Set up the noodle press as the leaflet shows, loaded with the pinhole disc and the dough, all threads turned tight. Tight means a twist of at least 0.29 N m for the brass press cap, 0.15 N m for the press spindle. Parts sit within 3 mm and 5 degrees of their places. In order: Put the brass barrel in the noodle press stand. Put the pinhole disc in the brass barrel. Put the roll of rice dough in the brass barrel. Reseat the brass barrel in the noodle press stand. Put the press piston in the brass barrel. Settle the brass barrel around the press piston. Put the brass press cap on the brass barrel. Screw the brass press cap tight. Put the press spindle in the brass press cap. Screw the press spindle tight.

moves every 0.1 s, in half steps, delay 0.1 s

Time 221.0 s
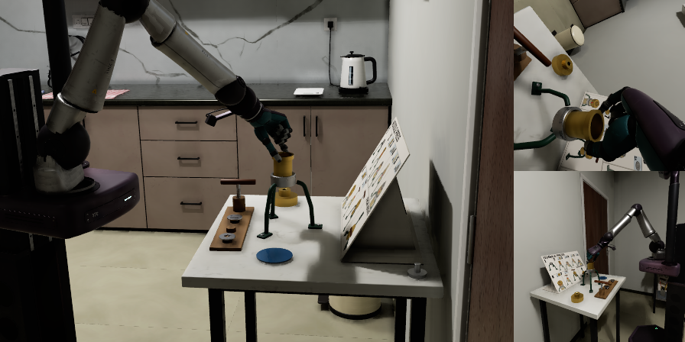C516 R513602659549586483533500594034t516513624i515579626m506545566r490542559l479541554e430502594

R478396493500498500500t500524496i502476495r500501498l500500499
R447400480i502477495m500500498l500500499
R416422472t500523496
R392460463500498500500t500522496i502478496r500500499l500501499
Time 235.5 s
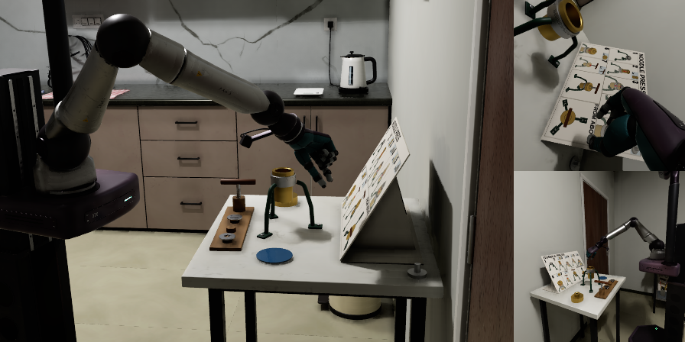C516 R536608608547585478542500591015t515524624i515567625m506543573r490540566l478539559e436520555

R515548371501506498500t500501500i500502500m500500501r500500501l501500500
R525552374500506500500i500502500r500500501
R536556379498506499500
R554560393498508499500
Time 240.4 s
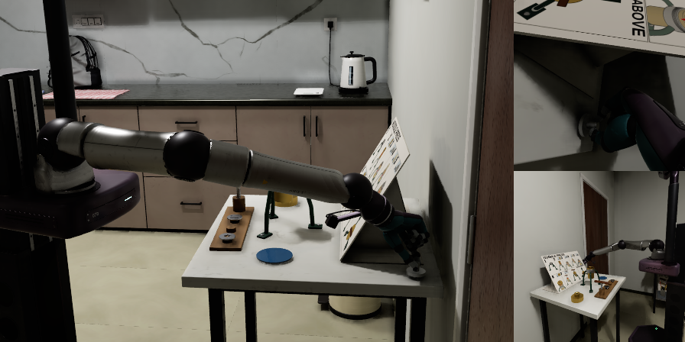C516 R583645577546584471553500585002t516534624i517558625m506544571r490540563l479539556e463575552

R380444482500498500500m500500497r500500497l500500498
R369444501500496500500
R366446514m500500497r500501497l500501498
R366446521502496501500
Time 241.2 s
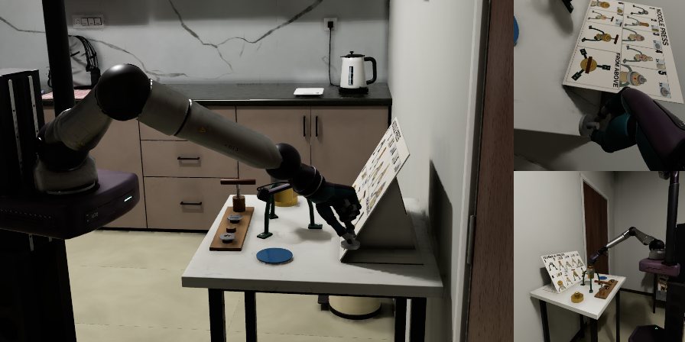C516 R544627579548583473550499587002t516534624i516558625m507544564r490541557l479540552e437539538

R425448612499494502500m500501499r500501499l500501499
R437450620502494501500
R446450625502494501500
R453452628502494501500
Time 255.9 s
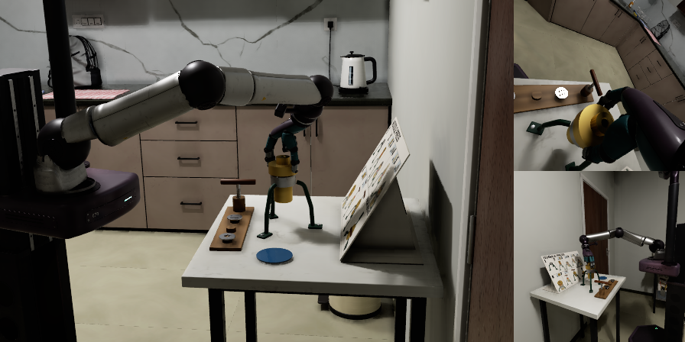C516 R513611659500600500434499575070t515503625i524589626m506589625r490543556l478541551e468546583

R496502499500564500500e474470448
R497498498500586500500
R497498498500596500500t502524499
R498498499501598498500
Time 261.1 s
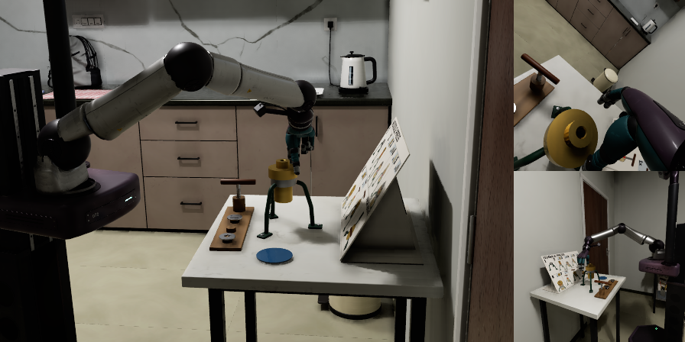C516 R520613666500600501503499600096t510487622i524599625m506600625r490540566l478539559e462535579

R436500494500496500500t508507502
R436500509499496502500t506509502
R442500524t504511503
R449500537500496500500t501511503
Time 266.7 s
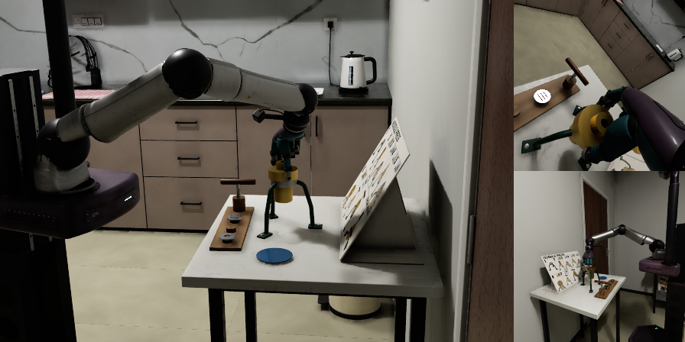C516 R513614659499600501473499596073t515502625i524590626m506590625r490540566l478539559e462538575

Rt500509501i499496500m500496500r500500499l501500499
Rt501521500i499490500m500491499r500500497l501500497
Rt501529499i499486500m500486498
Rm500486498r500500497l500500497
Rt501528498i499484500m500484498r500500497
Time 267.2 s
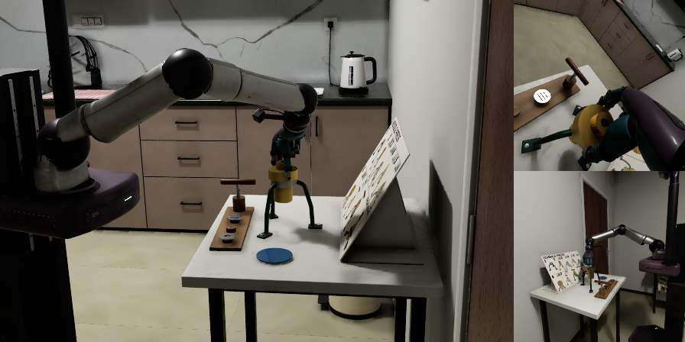C516 R513614659499600501473499596070t515503625i524589625m506589625r490540563l479539557e462538575

Rr500500497l500501498
Rt502529498r500500497l501501498
Rr500500497l501501498
hold
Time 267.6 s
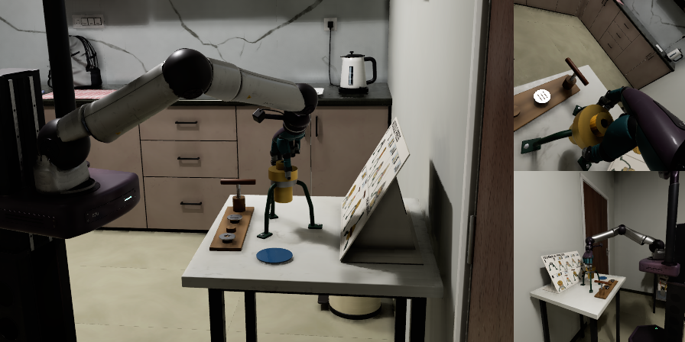C516 R513614659499600501473499596070t515503625i524588626m506588625r490540560l479540554e462538575

Rr500501498l500500498
R497498498500504500500
R497498498500526500500
R497498498500552500500r499501499l500501499
R497498498500572500500
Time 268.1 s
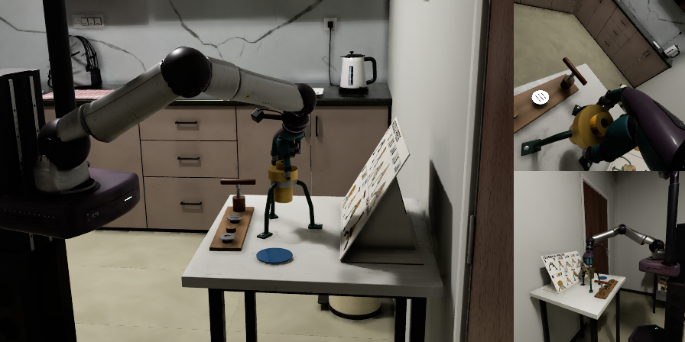C516 R513614659499600501481499598070t514503625i524588626m507588625r491541557l479541552e462538574

R498498499500580500500
R498498499500584500500t507529498i498486499r500502499
R498498499498584499500
R496498499498580499500
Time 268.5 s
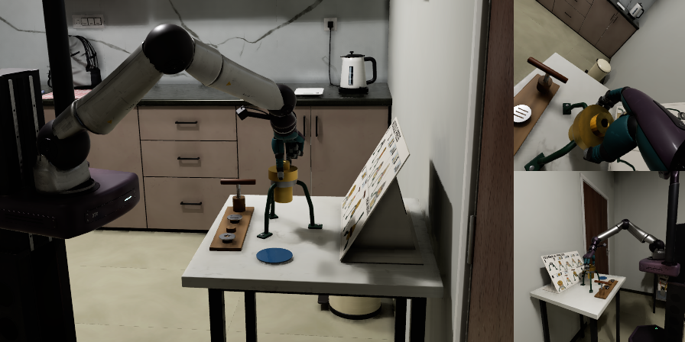C516 R513614659499600501526499596070t512503625i525588626m507589625r490543556l478542551e454526574

R497498498498572499500t509529498
R497496498500552500500t514529498
Rt518529498i496487499m498484497
Rt521528498
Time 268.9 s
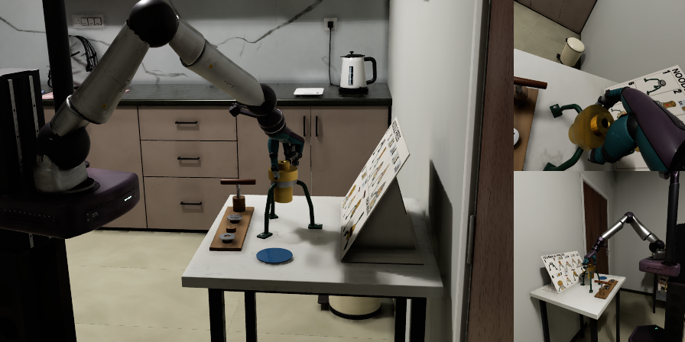C516 R513615660500600501559499581069t505504624i526587625m508589625r490543556l478542551e445514585

R497496498t522528498
Rt523527499i495486500m497484498
hold
Rt504513500i498494500m499492499
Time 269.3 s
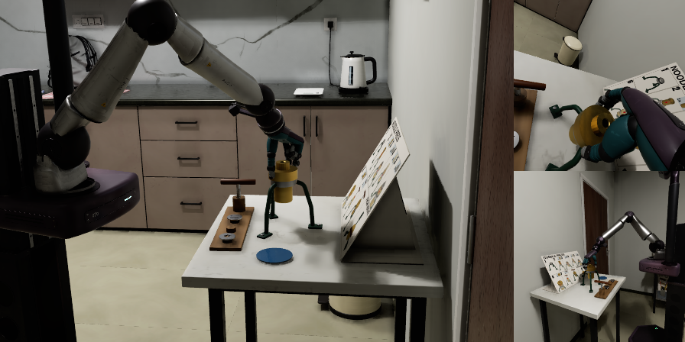C516 R513614660500600501560499580069t517504625i525587626m506589625r490543556l478542551e445513587

Rt495500500i501500500m501500500
Rt495498500i501502500m501502500
Rt496496500i500504500m501504500
Rt499490500i499513500m500510500r500499502l500499501
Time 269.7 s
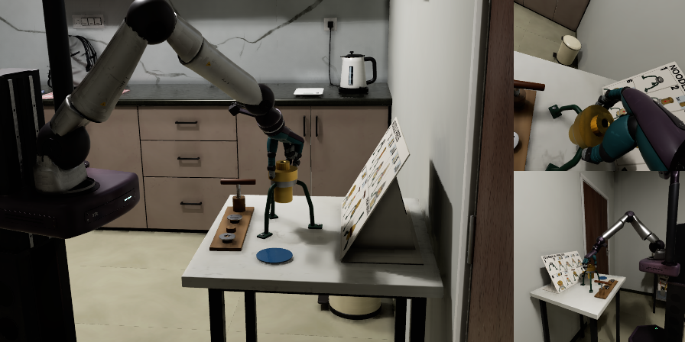C516 R513614659500600501561499579074t514501625i526590626m507592625r490543556l478542551e444512587

Ri498511500m499511500r500500504l501497503
Rt502496499i498507499m499507500r500499504l500498505
Rm499502500r500498506
Rt501499500i499500500m500499500r500498505l500500502
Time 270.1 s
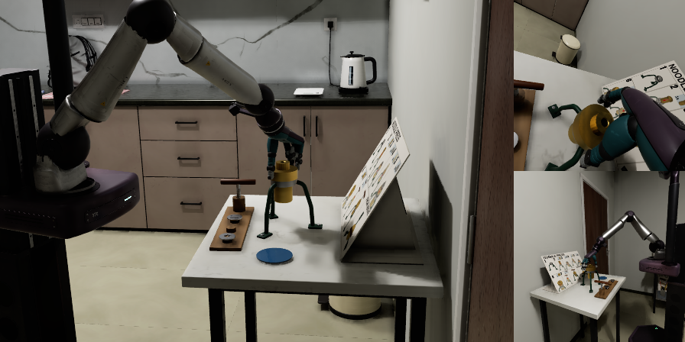C516 R513614659500600501562499579094t514493624i524601625m507602626r490542560l479539555e444512587

Rr500500503l501500502
Rr500500502
Rr500500502l500500502
Rl500500502
hold
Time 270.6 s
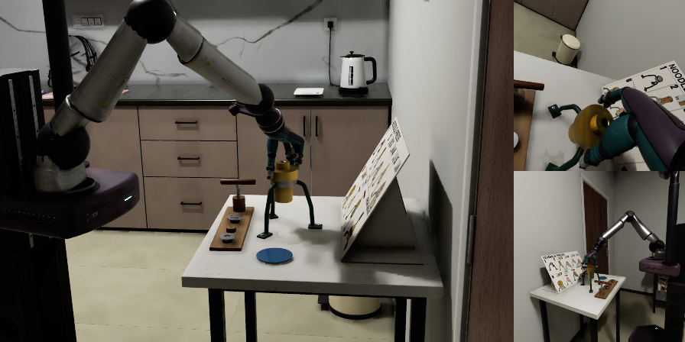C516 R513614659500600501562499579094t515492624i523601626m507601626r490541566l479539558e444512588

R498494499t500506500i500495500m500495500l500500501
R498472499500498500500t500512500i500489500m500489500
R492450504500496500500t500511500i500490500m500489500
R469440524500484500500t500510500i500490500m500488500
R444450548500474500500t500498500i500490500m500488500
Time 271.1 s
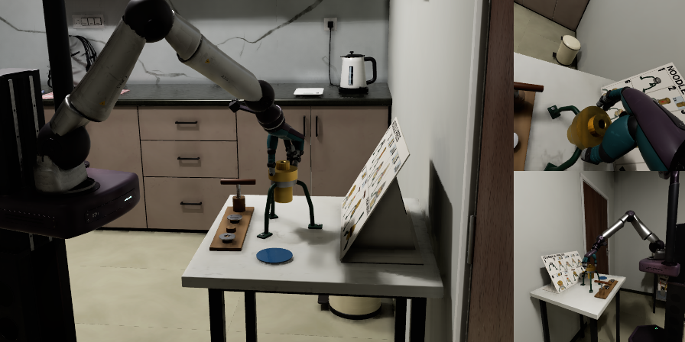C516 R513611659500600501561500579074t515502625i523591626m507592626r490541566l478539559e442511587

R422478566500462500500i501490500m500488500
R412508576500458500500i501490500m500488500
R408532578500454500500i500488500m500489500
R409544577500454500500i500494500m500494500
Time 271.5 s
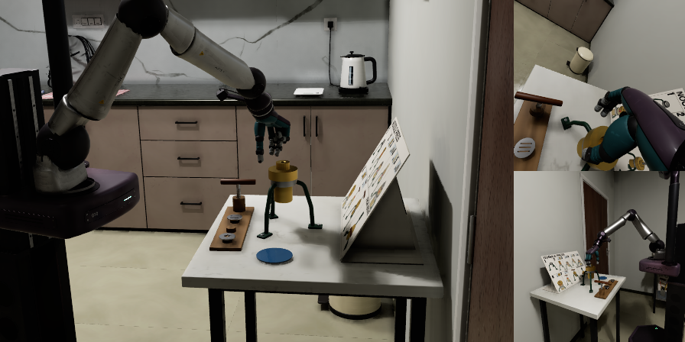C516 R502606669500600501545500589061t515501625i524579626m506577626r490541566l478539559e441510587

R413550575500456500500t500501500m500499500
R417554570500460500500t501509501i500496499m500497499r500500499
R435558556500468500500t500504500i500497500m500499500r500499500
R453556539501478498500t500510500i500498500m500499500
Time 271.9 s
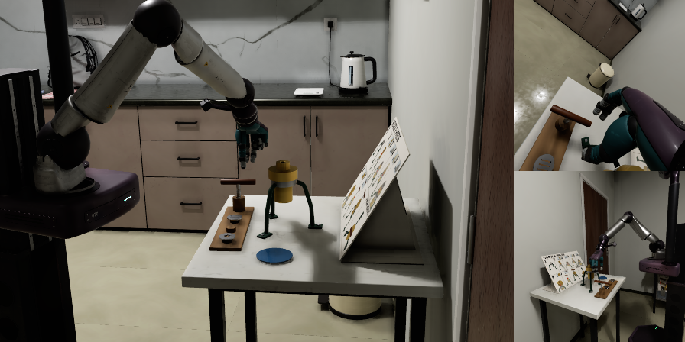C516 R488614683500600500521500598053t515503625i524572626m506570625r490541566l478539559e448515591

R476540519501488498500t500509499
R487520508t500511500
R494504501t500513500
Rt500510499i499495499m500495499r500501499
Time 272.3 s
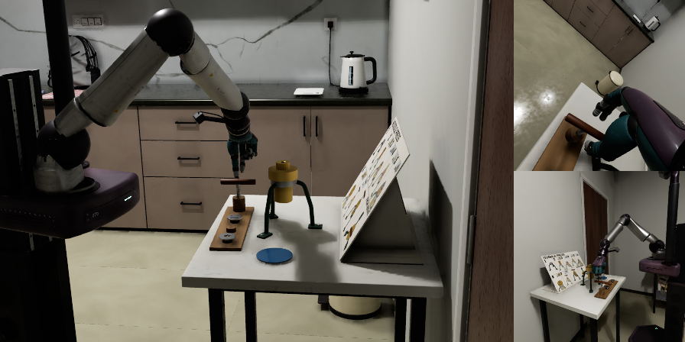C516 R482622688500600500511500599040t515515625i524570626m506569625r490540566l478539559e453519594

Rt500505500i500500499m499500500r500501500
Rt500502500i500501500m500501500
R498508499r500500501
R497522498
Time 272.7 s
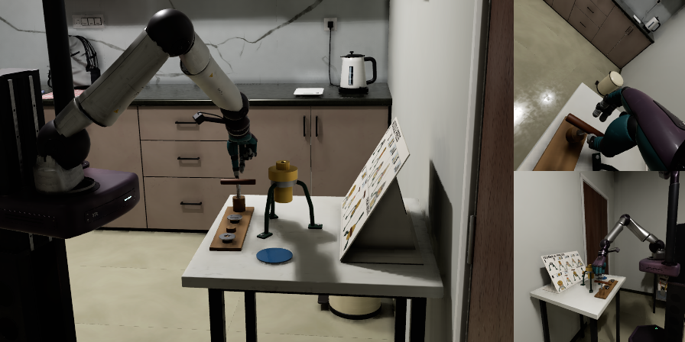C516 R482622688500600500511500599030t515524625i524568625m506568625r490541566l478539559e453520594

R497536498
R497538498
R498530499
R497516498500498500500
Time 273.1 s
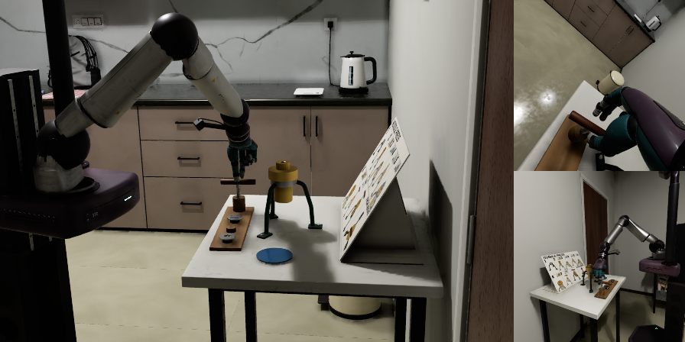C516 R482627688500600500511500599030t515524625i524569625m506569625r490540566l478539559e455522595

hold
hold
R498498499500500500500
hold
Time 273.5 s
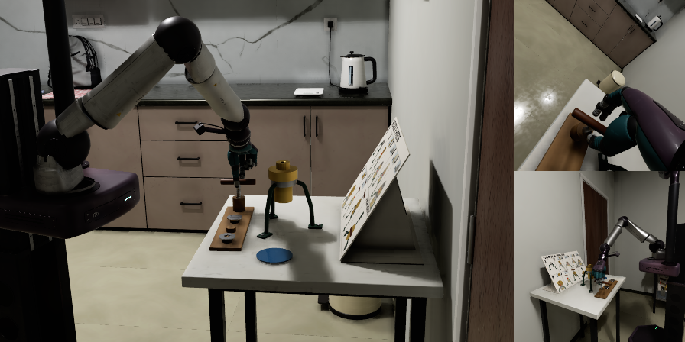C516 R482629688500600500510500600030t515524625i524569625m506569625r490540566l478539559e456523595

Rt500506500i500495500m500495500
hold
Rt500506500i500494500m500495500
Rt500505500i500494500m500495500
Rt500505500i500494500m500495500
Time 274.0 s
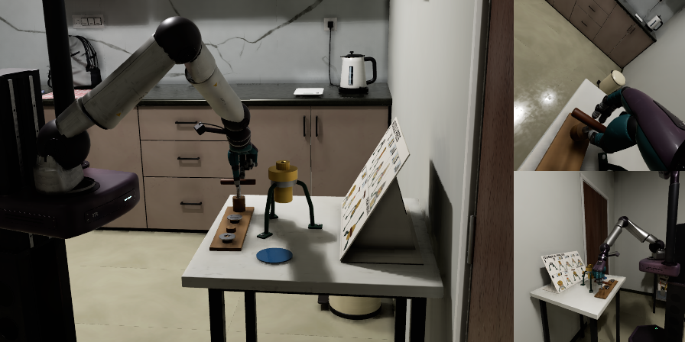C516 R482629688500600500510500599018t515530625i524563626m506564625r490540566l478539559e456524595

Rt500505500i500494500m500495500
Rt500501499i500498499m500499499
Rt500508497i499496498m500497498r500500499
Rt501515495i499494498m499495498r500500497l501500498
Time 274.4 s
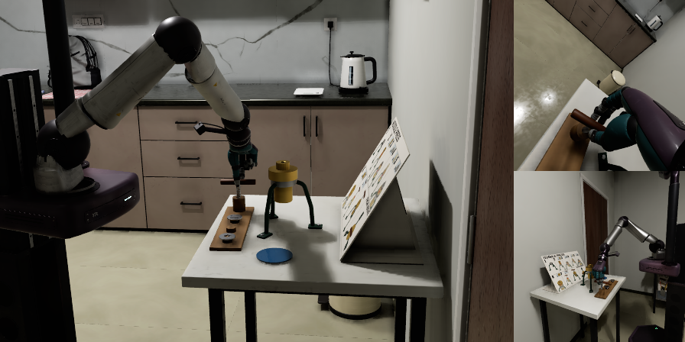C516 R482629688500600500510500599013t515532625i524560626m507561625r490540566l478539559e456523595

Rt502519494i498492497m499493497
Rt502517494r500500497l501501497
Ri498491497m500492497r500500497
Rm500492497l501500498
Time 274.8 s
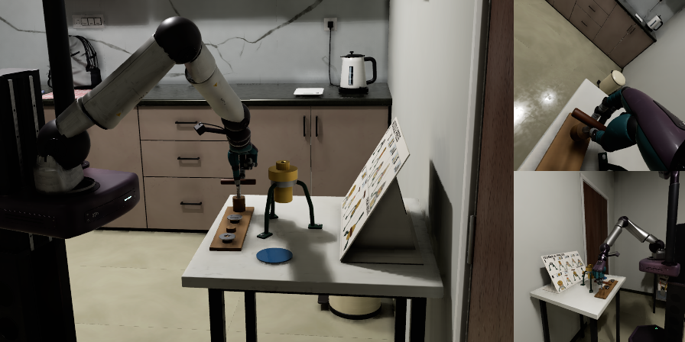C516 R482629688500600500510500599011t515534624i523560625m506560625r490540563l479540556e456524595

R497496500r500500497l500500498
R497488500
R497466500r500500497l500500498
R498440499500502500500
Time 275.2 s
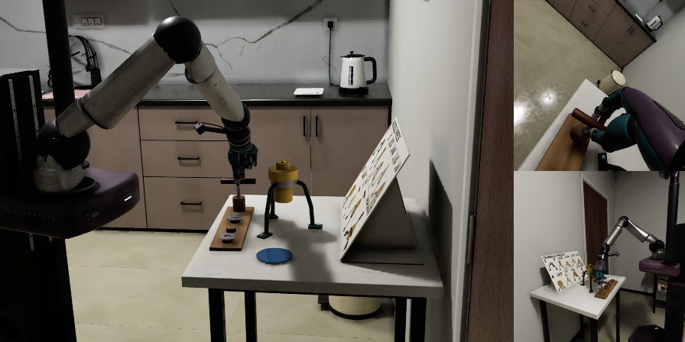C516 R482629688500600500510500600011t515534624i523560625m506560625r491540560l479540554e456523595

R501408496500512500500r499501498l500501498
R503386492500526500500
R507380488500538500500
R513386482500544500500r500501499l500501499
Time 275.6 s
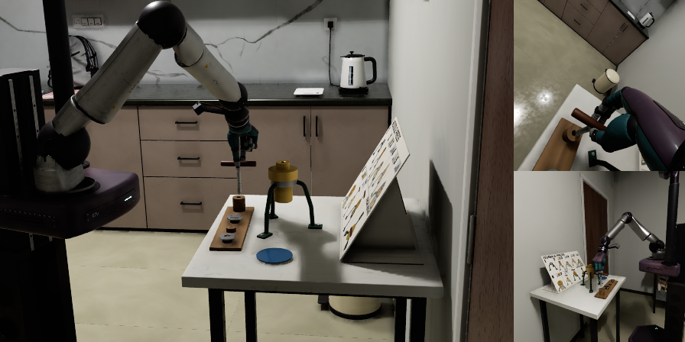C516 R483613687500600500519500598011t515534624i523560625m506560625r490541557l479541552e449515593

R524400475500546500500
R533410470500548500500
R541424463500548500500r500501499
R545432457500548500500
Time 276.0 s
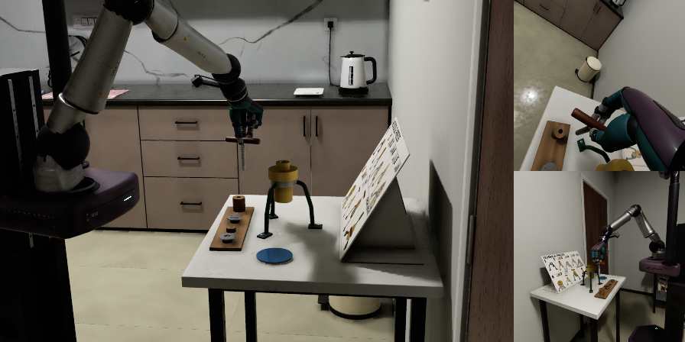C516 R487596683500600500545500589011t515534624i523560625m506560625r490542557l478542551e432503595

R551444449500548500500
R557452445500548500500
R563458440498548499500
R567464438498548499500
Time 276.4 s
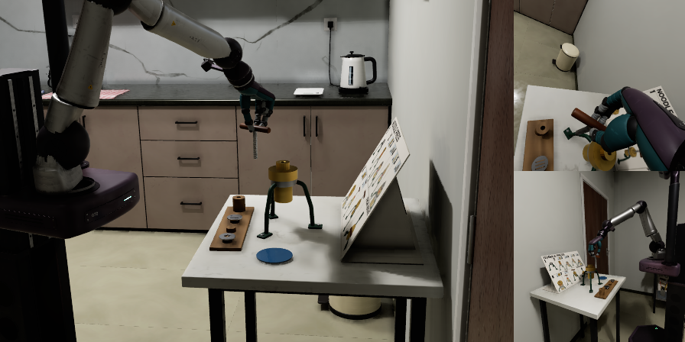C516 R497587675499600501568500573011t515534624i523560625m506560625r490542556l478542551e422498598

R571468433498546499500
R571476433500544500500
R559494442500534500500
R543510457500524500500
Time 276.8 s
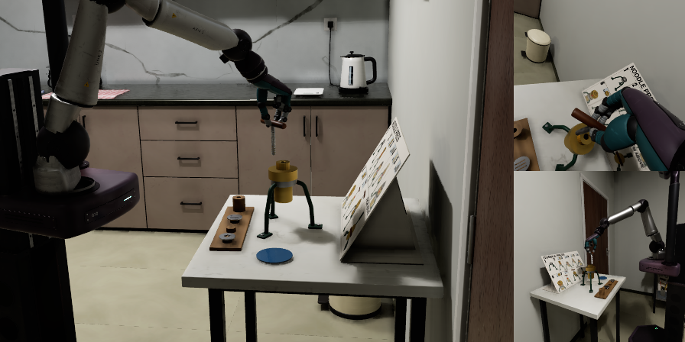C516 R509582664499600501585500552011t515534624i523560625m506560625r490542556l478542551e419497601

R522516474498514499500
hold
hold
hold
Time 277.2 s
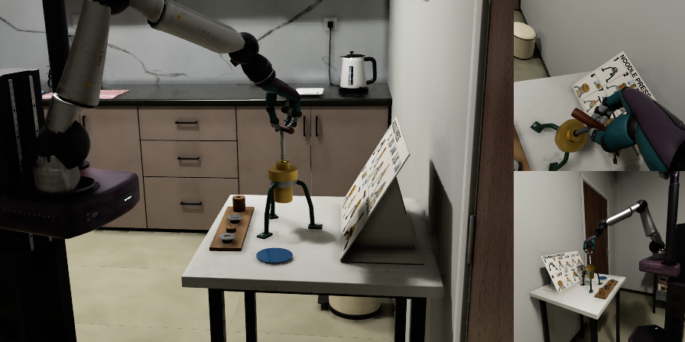C516 R513585659499600500589500545011t515534624i523560625m506560625r490542556l478542551e421497602

hold
R497500500
R496502499501500498500
R496506499
R497508498
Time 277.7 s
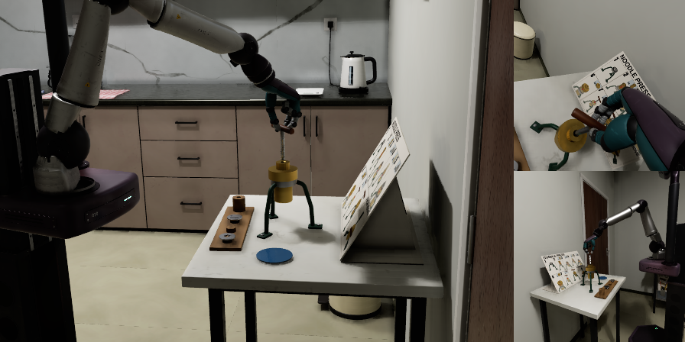C516 R513585659500600500590500545011t515534624i523560625m506560625r490542556l478542551e421497602

R497510498
R498512499
R497510500
R497508500
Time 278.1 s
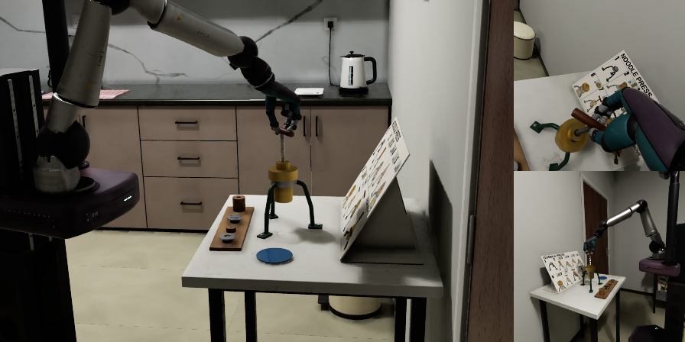C516 R513587659500600500590500545011t515534624i523560625m506560625r490542556l478542551e421498602

R496504499
hold
hold
hold
R496500499500530500500
